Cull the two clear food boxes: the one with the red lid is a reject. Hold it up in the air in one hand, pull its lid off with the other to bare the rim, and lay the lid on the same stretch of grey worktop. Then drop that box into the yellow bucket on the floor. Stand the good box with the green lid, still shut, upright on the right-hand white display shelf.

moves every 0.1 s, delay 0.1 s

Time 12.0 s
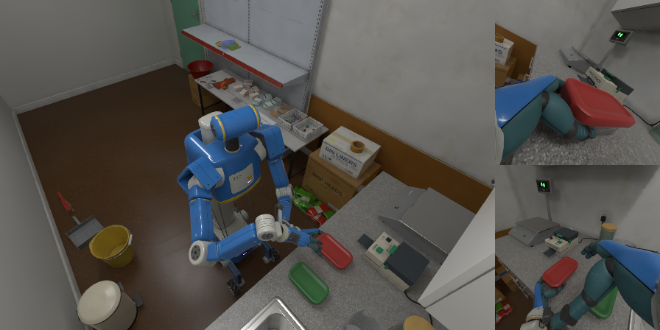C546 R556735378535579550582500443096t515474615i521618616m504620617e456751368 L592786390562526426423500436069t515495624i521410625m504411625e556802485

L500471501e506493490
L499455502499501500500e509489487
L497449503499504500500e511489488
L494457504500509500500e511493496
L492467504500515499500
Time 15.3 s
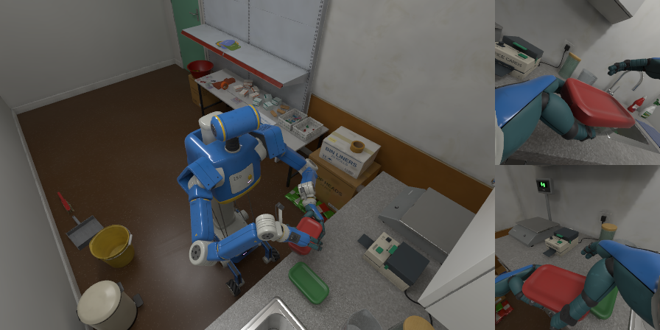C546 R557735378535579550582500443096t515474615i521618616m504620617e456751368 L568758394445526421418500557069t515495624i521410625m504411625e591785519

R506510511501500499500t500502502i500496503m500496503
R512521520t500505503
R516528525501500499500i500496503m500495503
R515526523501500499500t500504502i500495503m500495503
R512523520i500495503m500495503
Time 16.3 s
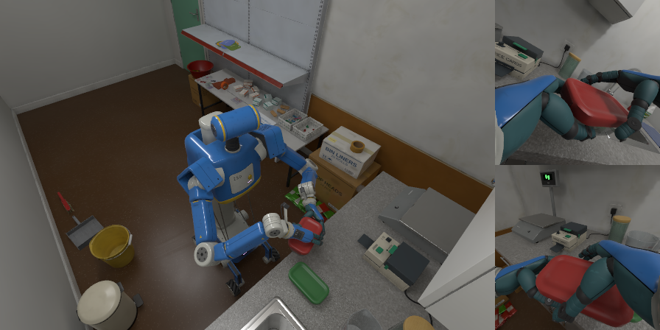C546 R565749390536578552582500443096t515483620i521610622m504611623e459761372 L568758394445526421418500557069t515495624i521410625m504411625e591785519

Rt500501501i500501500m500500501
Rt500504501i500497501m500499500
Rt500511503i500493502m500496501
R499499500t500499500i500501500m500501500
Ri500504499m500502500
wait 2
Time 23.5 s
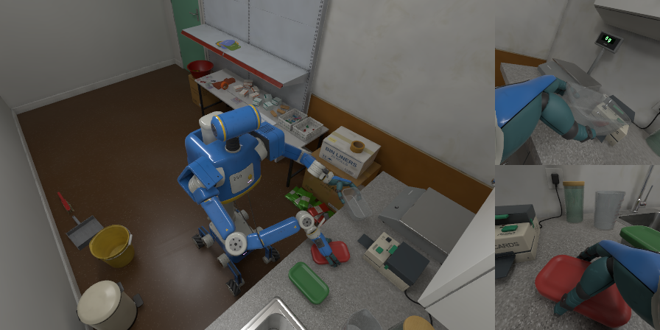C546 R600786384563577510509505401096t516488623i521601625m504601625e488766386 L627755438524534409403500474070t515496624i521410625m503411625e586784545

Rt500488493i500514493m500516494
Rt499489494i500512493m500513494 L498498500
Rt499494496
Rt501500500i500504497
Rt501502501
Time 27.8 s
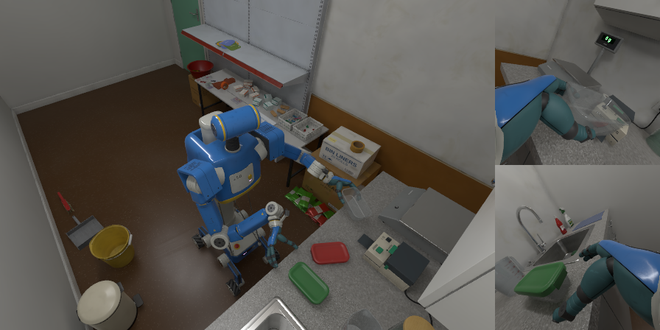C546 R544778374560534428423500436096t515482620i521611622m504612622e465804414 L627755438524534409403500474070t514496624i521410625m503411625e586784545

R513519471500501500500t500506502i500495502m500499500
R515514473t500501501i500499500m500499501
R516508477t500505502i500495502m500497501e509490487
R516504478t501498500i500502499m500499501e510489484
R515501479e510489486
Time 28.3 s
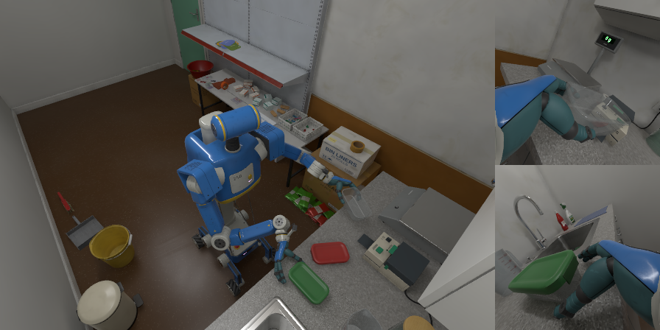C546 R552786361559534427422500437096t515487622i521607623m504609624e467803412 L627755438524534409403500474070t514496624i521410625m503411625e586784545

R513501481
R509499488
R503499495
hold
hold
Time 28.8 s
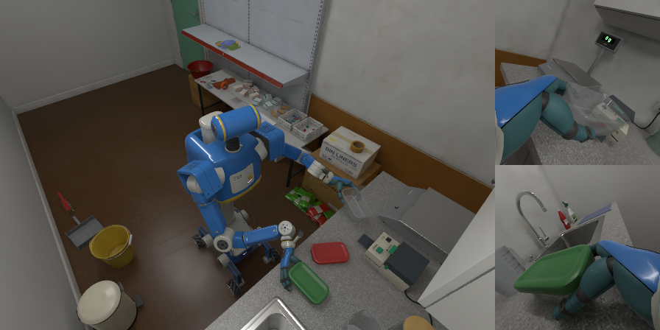C546 R557787354559534427422500437096t516484621i521609622m504610624e471799408 L627755438524534409403500474070t514496624i521410625m503411625e586784545

Rt500506502i500496502m500495501
hold
Ri500496502m500495501
Ri500497502m500496501
Rm500494500
Ri500497501m500494500
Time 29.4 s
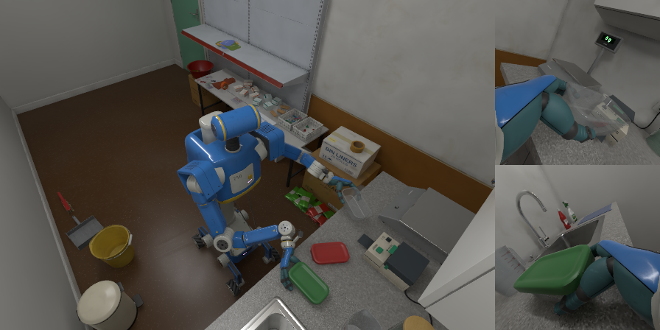C546 R556787354559534427422500437096t516490623i521605624m504603625e471799408 L627755438524534409403500474070t514496624i521410625m503411625e586784545

Rt499496499i500495501m500495500
Ri500497500m500494500
Ri500499499m500495500
Ri501504499m500495500
Ri501508498m500495500
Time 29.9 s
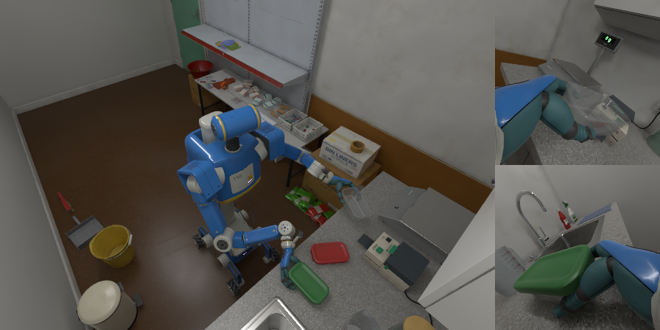C546 R556787354559534427422500437095t515486622i521596627m504595625e471799408 L627755438524534409403500474070t514496624i521410625m503411625e586784545

Rm500495500
Rm500495500
Rm500495500
Rm500495500
Rm500495500
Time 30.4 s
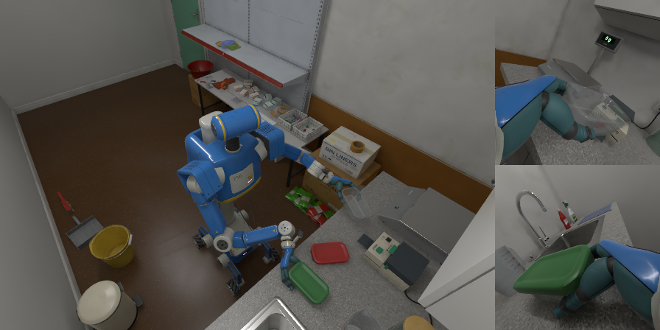C546 R556787354559534427422500437095t515486622i521604625m504588625e471799408 L627755438524534409403500474070t514496624i521410625m503411625e586784545

Rm500495500
Rt500501500m499500500
Rt500514504i499492502m500497500
Rt501527505i499484504m500493499
Rt501536504i499478504m500489498
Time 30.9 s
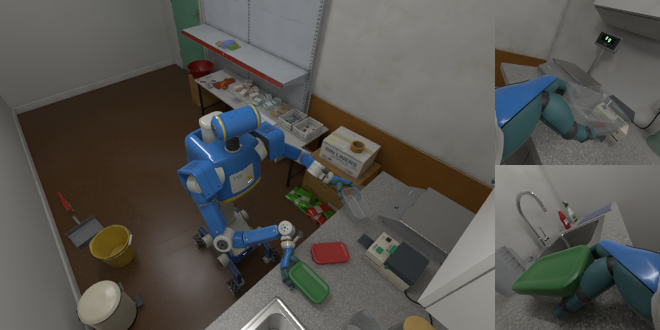C546 R556787354559534427422500437090t515488623i521602625m504584625e471799408 L627755438524534409403500474070t514496624i521410625m503411625e586784545

Rt500528502m500485497 Lt504468496
Rt500527502i500481501m500480496
hold
hold
Rt500528502i500488500
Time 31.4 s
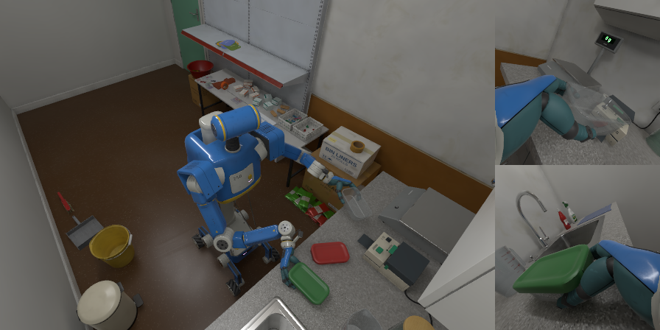C546 R556787354559534427422500437075t515497625i521588628m504585626e471799408 L627755438524534409403500474070t516496624i521410625m503411625e586784545

hold
hold
R498499500500500499500
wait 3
R499496500 Lt501468496m501511499
R499482500
R498465500
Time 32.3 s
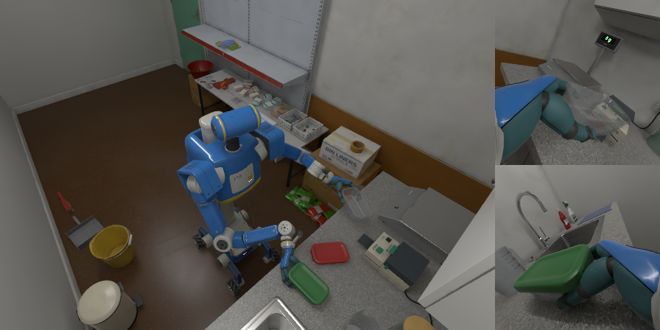C546 R556786354559534427422500437074t515498626i521588628m504585626e470799408 L627755438524534409403500474070t515496624i521410625m504411625e586784545

R495454501e510488488
R489452500500499500500t499527502i500490501m501480496
R476456499500498500500
R464462498500496500500
R452470497499495500500e473511499
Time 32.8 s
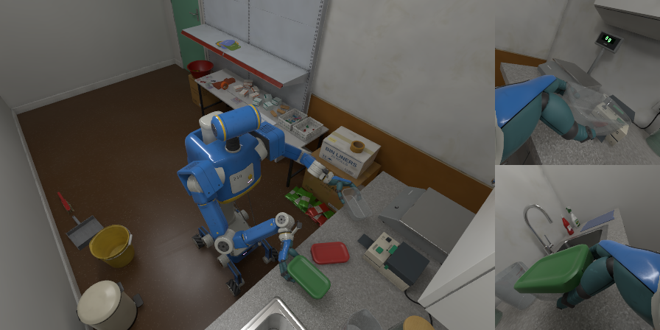C546 R551767354561534429424501435075t515498625i521589628m504586626e473795404 L627755438524534409403500474070t515496624i522410625m504411625e586784545

R447475496499494499500e471517510
R444478496500495499500e470519515
R444478496500495500500e468513508
R444478496499495500500e466507500
R447480496499495500500e466504496
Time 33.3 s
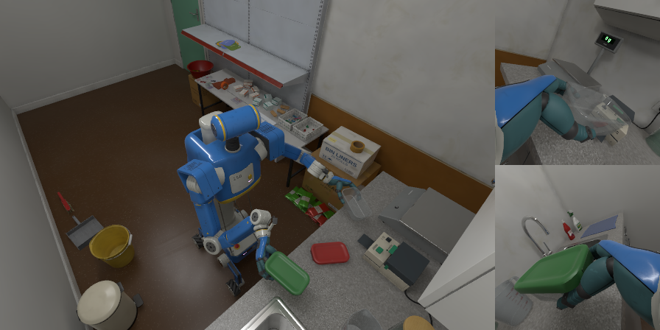C546 R527756353568534435430501428075t515497625i521589628m504586626e459802406 L627755438524534409403500474070t515496624i522410625m504411625e586784545

R464486498
hold
R497498500500500500500
hold
hold
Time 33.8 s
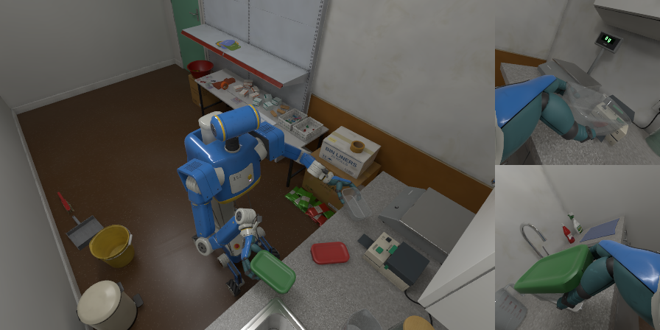C546 R516751352570534437433500426075t515497625i521589628m504586626e450803405 L627755438524534409403500474070t515496624i522410625m504411625e586784545

Rt499526502
B499499498
B496496492
B492492484
B488487474
B484482465
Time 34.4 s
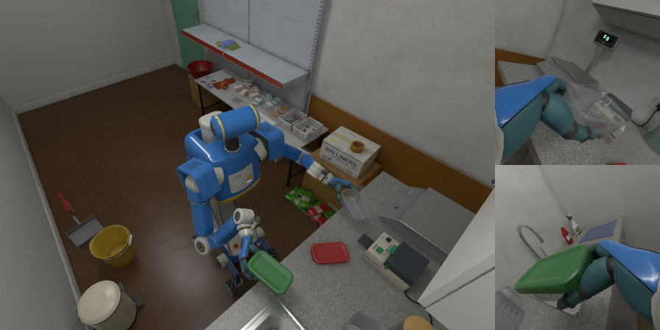C546 R509751351568534435431500428075t514497625i521589628m504586626e442803406 L623756434521534408403500477070t515496624i522410625m504411625e584784540

B479478457
B475475449
B472472442
Lt503468496i499521499m500511499 B468469435
B465466429
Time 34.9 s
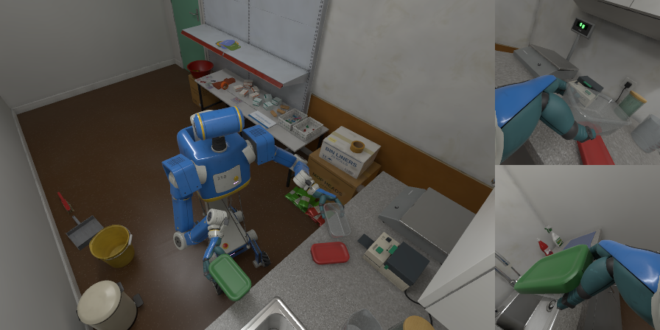C546 R471752348557534426421500439075t514497625i521589628m504586626e415803413 L595755413507534406400500492070t515496624i522410625m504411625e575784525

B462464424
B460462420
B458461416
B457459413
B457460414
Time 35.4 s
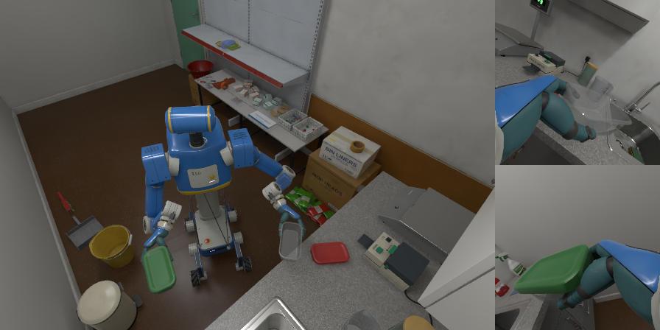C546 R396752362532534412406500466075t514497625i521589628m504586626e358803444 L534755386479534408403500523070t515496624i521410625m504411625e546784497

B457459414
B457460414
B459461416
B459462418
Rt500525502i500488500 B461463422
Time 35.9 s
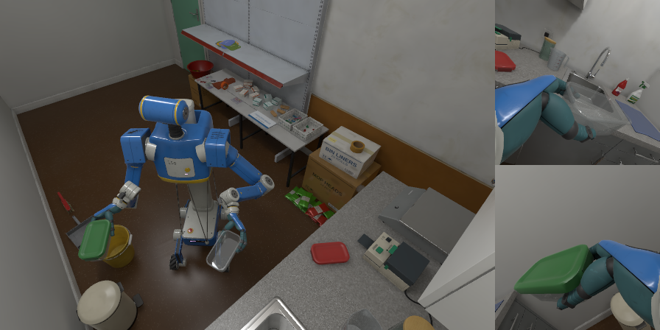C546 R329752398504534406400501496075t514497625i521589628m504586626e318803486 L468755378452534419414500551070t515496624i521410625m504411625e513784481

B464465426
B468468433
B471471439
B473473445
B477478454
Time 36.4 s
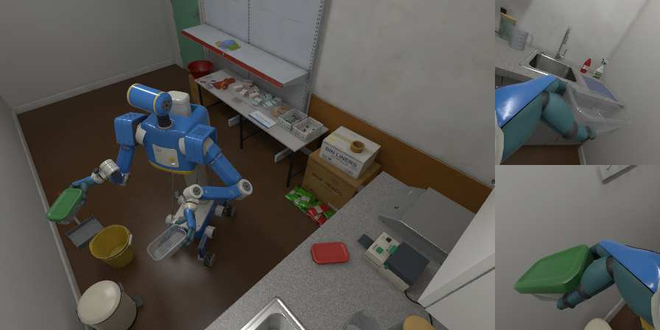C546 R287752437483534408402501519074t514498625i521588627m504586626e300803520 L418755386435534432428500569070t515496624i521410625m504411625e490784476

B481481461
B486485469
B491489479
B494494488
B498497493
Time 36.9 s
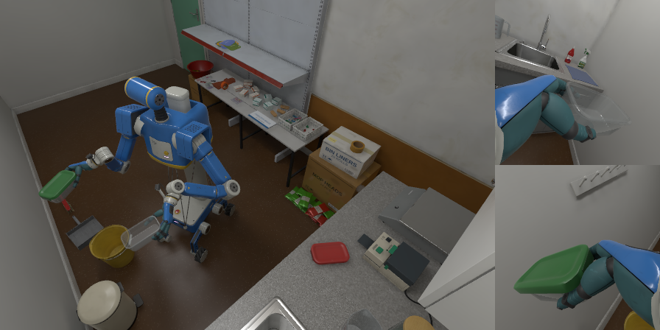C546 R268752463471534411405501531074t514498625i521588627m504586626e291803544 L392755396427534441437500578070t515496624i521410625m504411625e474784475

B502493489
B505485477
B507475462
B509466450
Rt501524502i500490501 B510459439
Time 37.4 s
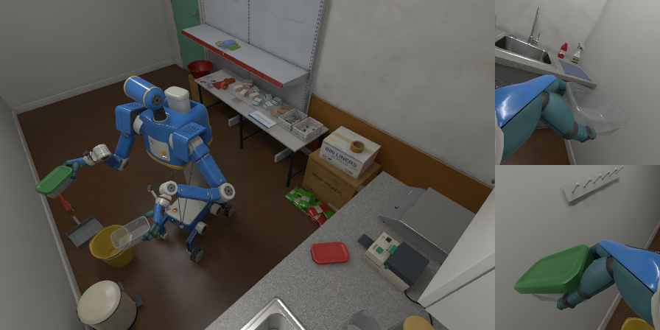C546 R259751471464534413407499538074t514498625i521588627m504586626e285803552 L377756396422533447443499582070t515496624i521410625m504411625e462784471

B511454431
B511450424
R502497502 B512448421
B511450422
B511451423
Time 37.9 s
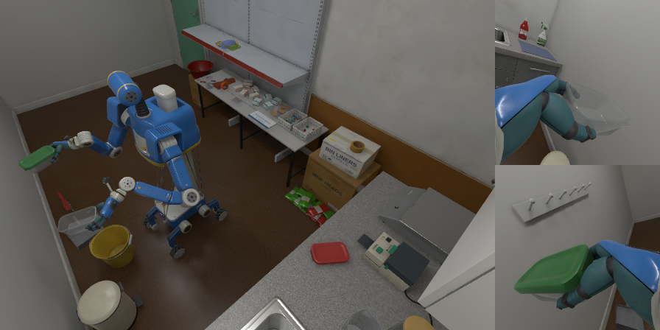C546 R215752514444534424420500559074t515498626i521589628m504585626e263803585 L312755412412534467465500594070t515496624i521410625m504411625e414784462

B511454428
B510458436
B509465446
B507474459
B505482472
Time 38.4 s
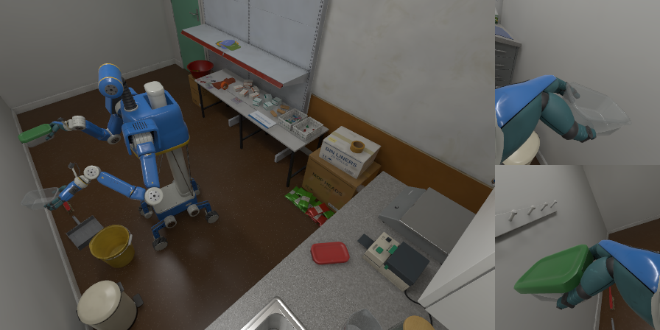C546 R186752563428534440436501577074t515498626i521589628m504585626e250803620 L256755441407534489488500599070t515496624i521410625m504411625e368784465

R505496496500500501500 B502491486
hold
hold
hold
hold
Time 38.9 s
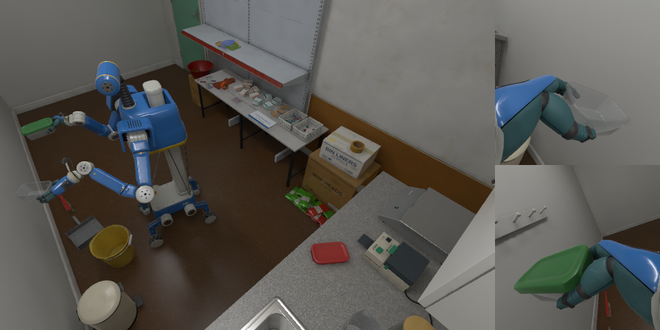C546 R183751574425534444440500580074t515498626i521589628m504585626e248803628 L245755449406534494494500600070t515496624i521410625m504411625e359784467

R499500503
hold
hold
hold
hold
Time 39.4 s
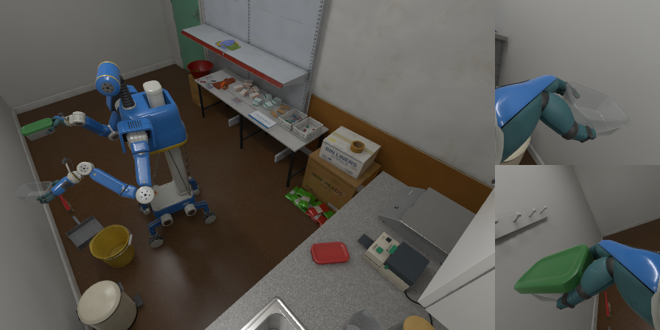C546 R183751574425534444440500580074t515498626i521589628m504585626e248803628 L245755449406534494494500600070t515496624i521410625m504411625e358784467

Rt499523502i500488501m500481497 L499519508499502496500t501468496i500521499m500511499
L498540514499504491500e509506507
L497555519499505488500e511508509
L497555519499505487500e509507508
L496555520498505487500e506508509
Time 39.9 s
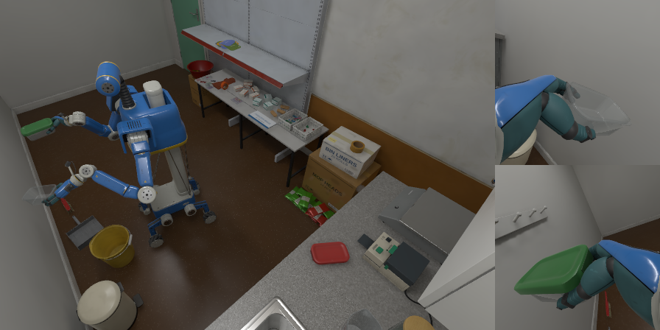C546 R183752574425534444440500580075t515497625i521589628m503585626e248803628 L245768452409542497497501600070t514496624i522410625m504411625e361786469

L496555519498505487500e503507508
L496555519499506488500e502508508
L497555519499506488500e500509508
L497555519499505488500e497509508
L496554519498505488500e494509508
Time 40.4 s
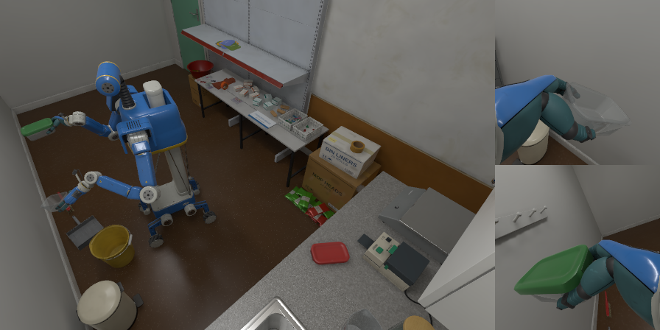C546 R183752574425534444440500580075t515497625i521589628m503585626e248803628 L243796461420560504507503600070t514496624i522410625m504411625e363790473

L496554519499505488500e492509508
L496554519499505487500t503468496e490510508
L496555519499505487500e488510508
L496554519499505488500e487510509
L496554518499505489500e486511510
